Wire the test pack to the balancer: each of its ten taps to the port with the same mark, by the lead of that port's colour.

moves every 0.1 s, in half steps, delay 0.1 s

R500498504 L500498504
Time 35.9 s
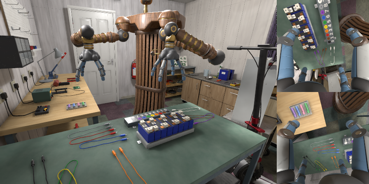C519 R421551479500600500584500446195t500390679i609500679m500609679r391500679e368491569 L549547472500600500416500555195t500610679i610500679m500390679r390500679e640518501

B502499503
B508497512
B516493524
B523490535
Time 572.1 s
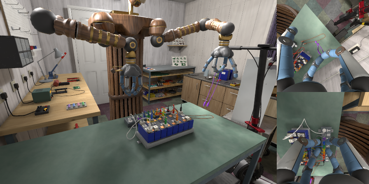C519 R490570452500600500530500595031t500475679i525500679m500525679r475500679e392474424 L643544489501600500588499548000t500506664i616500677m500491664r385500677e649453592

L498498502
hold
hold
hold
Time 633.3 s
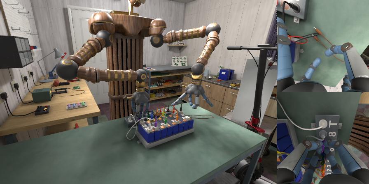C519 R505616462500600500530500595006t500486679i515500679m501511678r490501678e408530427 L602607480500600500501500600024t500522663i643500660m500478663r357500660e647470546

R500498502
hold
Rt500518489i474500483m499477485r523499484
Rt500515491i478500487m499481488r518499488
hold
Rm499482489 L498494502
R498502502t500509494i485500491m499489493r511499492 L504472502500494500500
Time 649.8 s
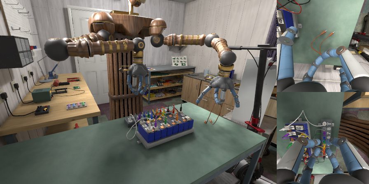C519 R501570457500600500530500595030t500475679i525500679m500525679r475500679e403505421 L629589450499600501522499597000t500507662i615500677m500492662r384500677e649489548

L486556455
L486556455e474536449
L488556455
L488554455
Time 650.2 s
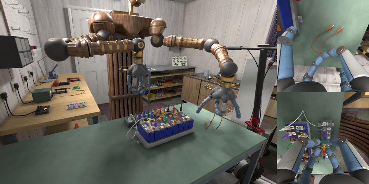C519 R501570457500600500531500595030t500475679i525500679m500525679r475500679e403505421 L626602439499600501522499597000t500507662i615500677m500492662r384500677e644498537

L488554455
L488556455
L486556455e455540446
L486556455e451538446
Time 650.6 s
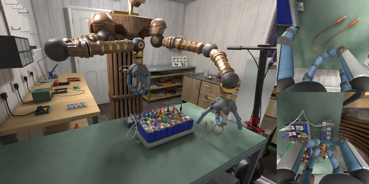C519 R501570457500600500530500595030t500475679i525500679m500525679r475500679e403505421 L624615428499600501522499597000t500507662i615500677m500492662r384500677e637508526

L488554457e450540448
L490544464
L491530472
L495516486
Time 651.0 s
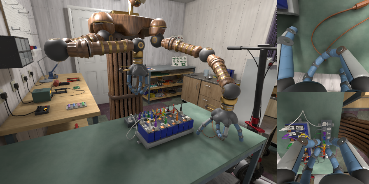C519 R501570457500600500530500595030t500475679i525500679m500525679r475500679e403505421 L622627419499600501522499597000t500507662i615500677m500492662r384500677e628516515

L498504498
L500502504498502500500
hold
hold
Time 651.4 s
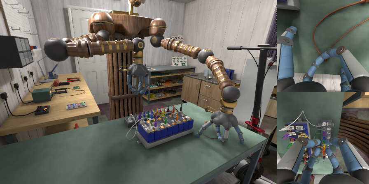C519 R500570457501600500530500595030t500475679i525500679m500525679r475500679e403505421 L621628416500600500523500597000t500507662i616500677m500492662r383501677e625517513

Li499500500r500499500
Lt500497495i506500497m500508492r496499498
Lt500507498i511500494m500496497r488499493
Lt500514500i526500484m500488500r476499485
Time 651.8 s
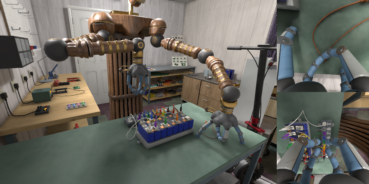C519 R500570457501600500530500595030t500475679i525500679m500525679r475500679e403505421 L622629416500600500523500597000t500507662i617500676m500492662r382501676e626517513

Lt500514502i520500487m500485502r478500486
Li515500489m500486504r484500488
Lt500503501i509500493m500490503r492500493
Lm500497501
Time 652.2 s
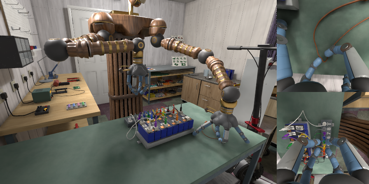C519 R501570457500600500531500595030t500475679i525500679m500525679r475500679e403505421 L622629416500600500523500597023t500522662i640500662m500479662r359500662e626518513

Lm500501500
Li501500499m500503499r495500496
L500494502r495500496
L500472502r497500497
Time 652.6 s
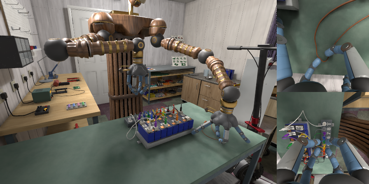C519 R500570457501600500530500595030t500475679i525500679m500525679r475500679e403505421 L622629417500600500523500597025t500522663i646500658m500477663r357500660e626517513

L500448502
L500434504500506500500e512462503
L498428508500516500500r497500497e514460503
L503412512500530500500e521452513
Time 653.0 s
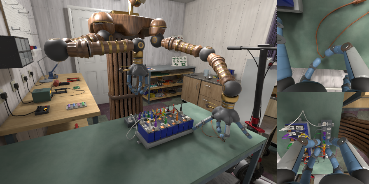C519 R501570457500600500530500595030t500475679i525500679m500525679r475500679e403505421 L622620417500600500525500597024t500522663i646500657m500478663r357500660e629512515

L505400516500542502500e523446515
L507388522502550502500e523440519
L507390530502556500500e525442529
L514414549500562500500e532456541
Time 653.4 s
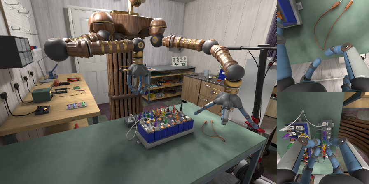C519 R501570457501600500530500595030t500475679i525500679m500525679r475500679e403505421 L623598420500600500552500585024t500522663i646500657m500478663r356500660e635499521

L521448571502564502500e537470558
L528490589502562502500e539492572
L533526601500558502500e540510582
L533548605500556502500e536520586
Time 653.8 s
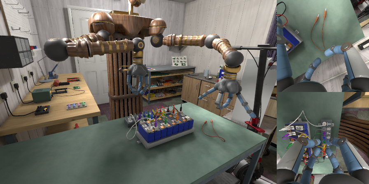C519 R500570457501600500530500595030t500475679i525500679m500525679r475500679e403505421 L627586434501600499586500551024t500522663i646500657m500478663r356500660e644490535

L533552603502554500500e528522579
L531552601502550500500e524518577
L531552601500548500500
L526546589500544500500
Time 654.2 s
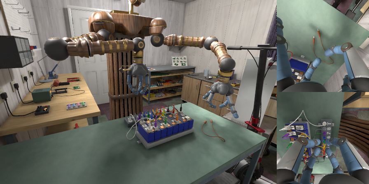C519 R501570457501600500531500595030t500475679i525500679m500525679r475500679e403505421 L634598457500600499599500512024t500522663i646500657m500478663r356500660e651494555

L521534573500538500500
L515526553502526500500
L510516536502516500500
L503508518500508500500
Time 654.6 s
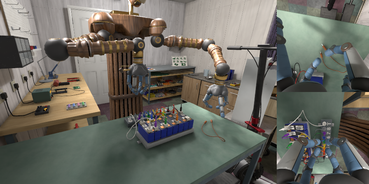C519 R501570458500600500531500595030t500475679i525500679m500525679r475500679e403505421 L639607473499600499599500483024t500522663i646500657m500478663r356500660e653497570

hold
hold
hold
L498496500502486500500e500494490
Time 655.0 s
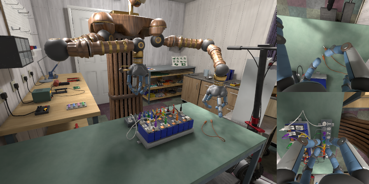C519 R501570457500600500531500595030t500475679i525500679m500525679r475500679e403505421 L639608476499600499598501479024t500522663i646500657m500478663r356500660e654498572

L498496500502470500500
L498498498500454498500
L496498498500442498500
L496496498500436500500e498512494
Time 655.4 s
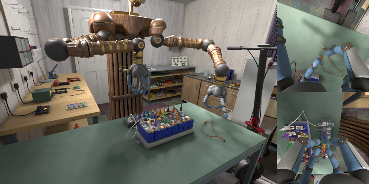C519 R501570457500600500530500595030t500475679i525500679m500525679r475500679e403505421 L639608475500600500600500507024t500522663i646500657m500478663r356500660e654498572

L496498500500434500500
L498498500500434500500
L498498500500434500500e498514492
L498496498500432500500
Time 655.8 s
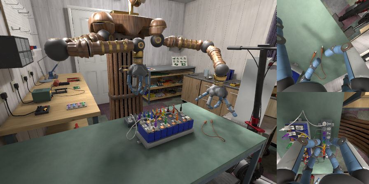C519 R501570457500600500530500595030t500475679i525500679m500525679r475500679e403505421 L639608475500600500584500555024t500522663i646500657m500478663r356500660e653500572

L496496498500434500500e498514494
L496498498500434500500
L496498498500434500500e498512494
L496498500500434500500
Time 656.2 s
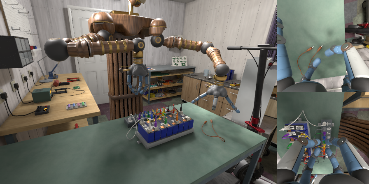C519 R501570457500600500531500595030t500475679i525500679m500525679r475500679e403505421 L639607474500600500545500589024t500522663i646500657m500478663r356500660e653503572

L496496498500434500500
L496496498500434500500e498512496
L498498498500434500500
L496498498500434500500
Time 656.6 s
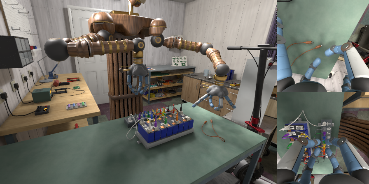C519 R501570457500600500530500595030t500475679i525500679m500525679r475500679e403505421 L639607474500600500495500600024t500522663i646500657m500478663r356500660e653505573

L496498500500434498500e496518492
L496496500500434498500
L496498498500432500500e496518492
L498498498500432500500
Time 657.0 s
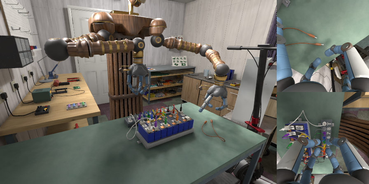C519 R501570457500600500530500595030t500475679i525500679m500525679r475500679e403505421 L638607473500600500446500584024t500522663i646500657m500478663r356500660e652509573

L498496498500436500500e496516492
L496496500500440500500
L496498500500448498500
L496498500500462498500e498508494
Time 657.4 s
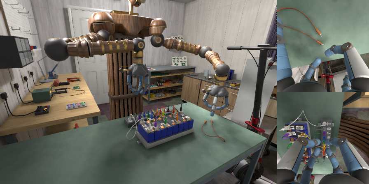C519 R501570457500600500530500595030t500475679i525500679m500525679r475500679e403505421 L638607473500600501413500549024t500522663i646500657m500478663r356500660e651512573

L496498500500474500500
L498498500500488500500
hold
hold
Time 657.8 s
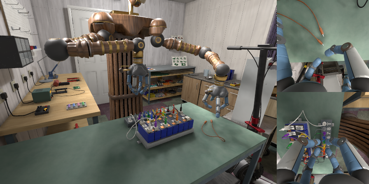C519 R501570457500600500530500595030t500475679i525500679m500525679r475500679e403505421 L638607472500600501406500534024t500522663i646500657m500478663r356500660e651514573

hold
R514500493502508496500 L494526498498500500500
R533502484506516492500 L492556492498502500500
R557504473510524490500 L492570490e487538479
R574504464511532487500 L494568492498502500500e487534479
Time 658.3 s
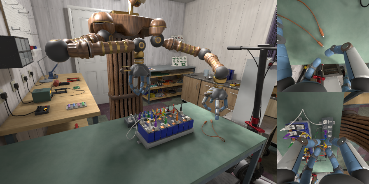C519 R505570456503600502536497593030t500475679i525500679m500525679r475500679e404507421 L637613472500600500406500535024t500522663i646500657m500478663r356500660e650518572

R590506458513538483500 L496558496e487534487
R600506453515544481500 L496546500e489528488
R604506453519546483500 L498532502
R604506451521544483500 L498522502
